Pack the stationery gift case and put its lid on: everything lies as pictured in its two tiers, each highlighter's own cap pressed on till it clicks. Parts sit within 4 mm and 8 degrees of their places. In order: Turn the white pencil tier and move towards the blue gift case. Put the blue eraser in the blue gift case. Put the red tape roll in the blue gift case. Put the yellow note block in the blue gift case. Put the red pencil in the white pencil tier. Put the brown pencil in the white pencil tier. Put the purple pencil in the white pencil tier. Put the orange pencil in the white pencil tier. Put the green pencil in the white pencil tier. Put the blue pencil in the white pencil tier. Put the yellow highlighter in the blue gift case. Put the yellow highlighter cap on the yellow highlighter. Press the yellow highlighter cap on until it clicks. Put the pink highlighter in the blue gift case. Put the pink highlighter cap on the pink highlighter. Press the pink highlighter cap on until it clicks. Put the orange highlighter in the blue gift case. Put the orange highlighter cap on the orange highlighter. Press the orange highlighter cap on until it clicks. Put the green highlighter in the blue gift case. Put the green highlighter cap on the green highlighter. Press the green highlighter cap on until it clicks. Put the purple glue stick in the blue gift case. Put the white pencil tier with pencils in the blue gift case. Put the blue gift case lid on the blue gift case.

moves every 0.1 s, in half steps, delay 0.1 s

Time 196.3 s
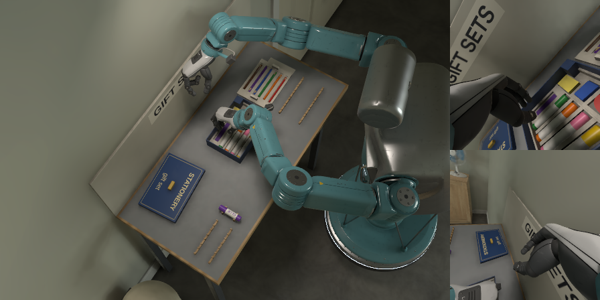C565 R445882470507594466402500480011t515528625i515565625m507543574e519878518 L462931462485599494583509445019t515470624i524436625m506436625e511866384

L500500500
Lt500504501i500494502m500504497
Lt499517502i498480503m499515485
Lt500531501i496467501m499518469
Lt500536498i493466497m500515458
Lt500528496i494477495m501507468
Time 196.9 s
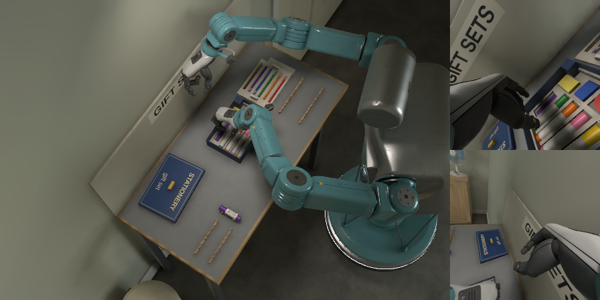C565 R445881470507594466402500480011t515528625i515565625m507543574e519878518 L462931462485599494583509445044t515491627i521411628m505453603e511866384

Lt500515497i495489497
Lm501501494
Lm500499495
hold
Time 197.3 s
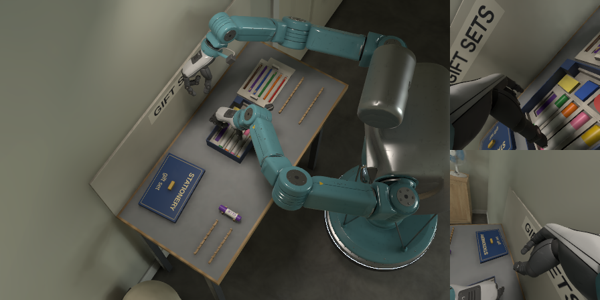C565 R445881470507594466402500480011t515528625i515565625m507543574e519878518 L462931462485599494583509445071t515512623i515395624m506457578e511866384

hold
L500494486499500498500t500496501i500504501e503488493
L502490470497500499500i500508502
L502490448497500499500i500503501
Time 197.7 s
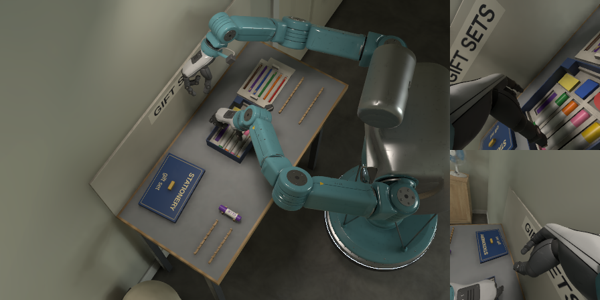C565 R445881470507594466402500480011t515528625i515565625m507543574e519878518 L462930460485599493583508445069t515510624i515397624m506456574e512865384

L503498428496500501500
L503506407493500500500
L505510391492498498500e516488412
L506512383492498498500e523488408
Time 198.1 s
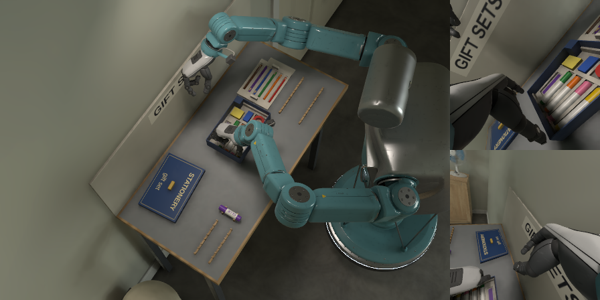C565 R445882470507594466402500480011t515528625i515565625m507543574e519878518 L463931441485598489583506445066t515508624i515398625m506456574e514862366

L505516381492500498500e527494407
L504520380492500498500e531502410
L504520380492500498500e536504414
L507518385493500500500e541504417
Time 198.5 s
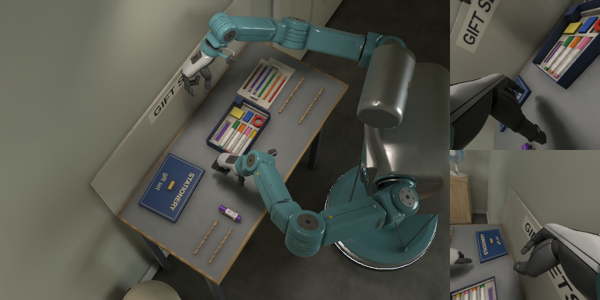C565 R445881470507594466402500480011t515528625i515565625m507543574e519878518 L464934415486598483583503445066t515508624i515398625m506456574e521862347

L507520395493500500500e539516426
L505518413492498498500e533528437
L502514434e525528455
L501506458
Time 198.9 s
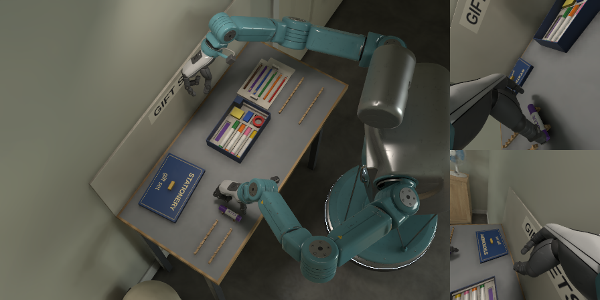C565 R445882470507594466402500480011t515528625i515565625m507543574e519878518 L465938397486597479584500445066t515508624i515398625m506456574e527865336

L501502480498500501500
hold
L499502498
hold
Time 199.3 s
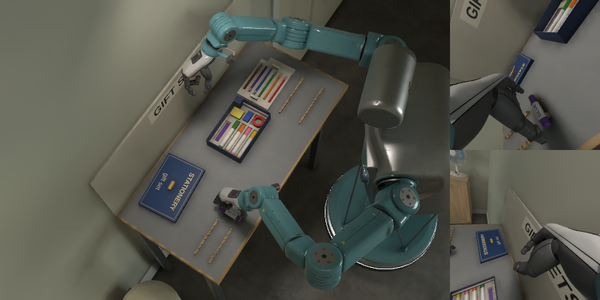C565 R445882470507594466402500480011t515528625i515565625m507543574e519878518 L465938393486597478584500445066t515508624i515398625m506456574e529868332

hold
L500510500
L500520500
L500524500
L500520500
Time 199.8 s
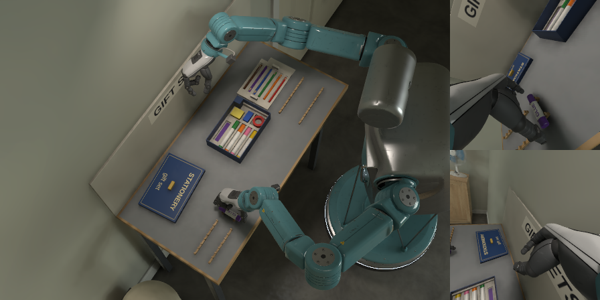C565 R445882470507594466402500480011t515528625i515565625m507543574e519878518 L465941393486597478584500445066t515508624i515398625m506456574e529869332

L500514500
L500508500
L500504500
hold
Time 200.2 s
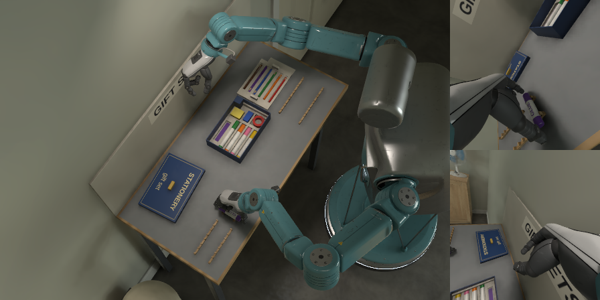C565 R445881470507594466402500480011t515528625i515565625m507543574e519878518 L465944393486597478584500445066t515508624i515398625m506456574e528871332

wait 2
Lt500494500i500508500
hold
Li500506500
Lt500495500i500507500
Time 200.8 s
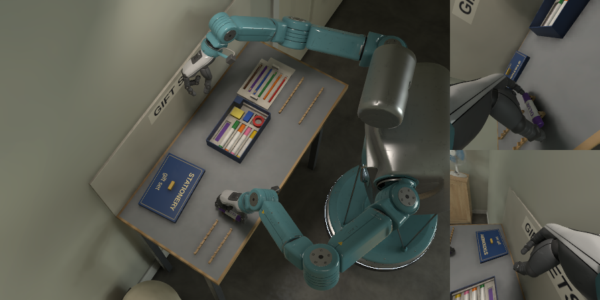C565 R445881470507594466402500480011t515528625i515565625m507543574e519878518 L465944393486597478584500445058t515503624i515405625m506456574e528871332

Lt500494500i500507500
Lt500494500i500507500
Lt500496501i500504501
Lt500491501i500509501m500500498
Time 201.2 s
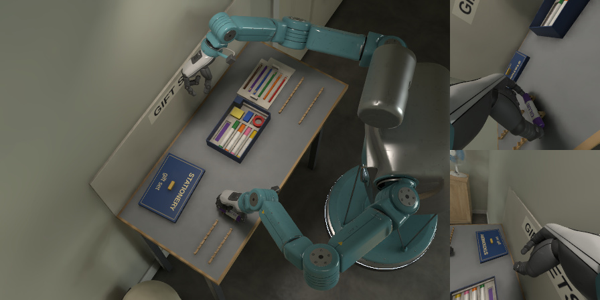C565 R445881470507594466402500480011t515528625i515565625m507543574e519878518 L465944393486597478584500445053t515501624i515409625m506456574e528871332

Lt501486501i501513501m500500497
Lm500500497
R507500500 L500494500i501513500m500500497
R521500496 L501482502m500500497
R539500493 L501468502m500500497
